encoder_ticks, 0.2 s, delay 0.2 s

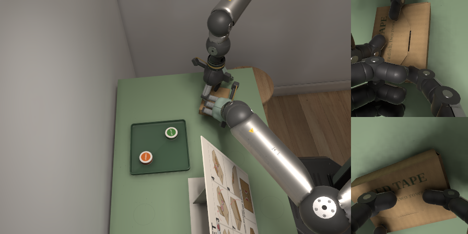R joints 89 35 -106 92 -69 -2 -88, 561 -180 33, 5 6 -100, -57 -82 -7, 28, tips 0 -24 129, 23 102 129, 0 22 131, -23 103 129. L joints 64 23 -80 91 -50 -9 123, 539 -103 47, 11 -64 -77, -91 24 -33, 0, tips 0 2 146, 23 -11 108, 0 -11 108, -23 -11 108. Torso joints 783. Camera 642 550 955, 5 -57 -82, -100 0 -6
3066,2442,838,3093,1262,2029,1047,28,0,-24,129,23,102,129,0,22,131,-23,103,129,2777,2312,1135,3082,1477,1945,3448,0,0,2,146,23,-11,108,0,-11,108,-23,-11,108,783

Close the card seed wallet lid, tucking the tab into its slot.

3071,2445,841,3099,1257,2032,1050,29,0,-24,129,23,102,129,0,23,132,-23,103,129,2779,2313,1137,3086,1472,1945,3452,2,0,8,149,23,-11,109,0,-12,108,-23,-11,109,783
